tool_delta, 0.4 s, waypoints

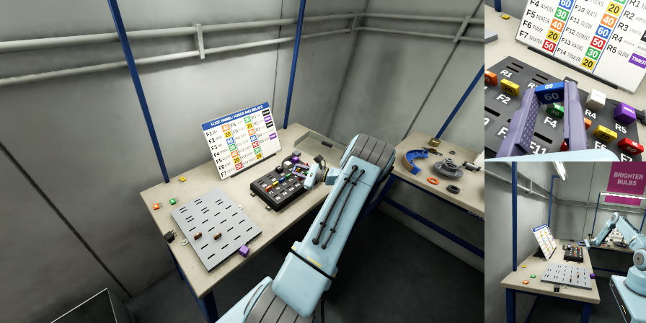R 239 581 695, -83 9 54, 44 -48 76, 28. Base. Head -38 38. Camera 712, 0 62 78, 100 0 0

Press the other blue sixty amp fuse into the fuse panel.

R468484485466492556472 B500500500
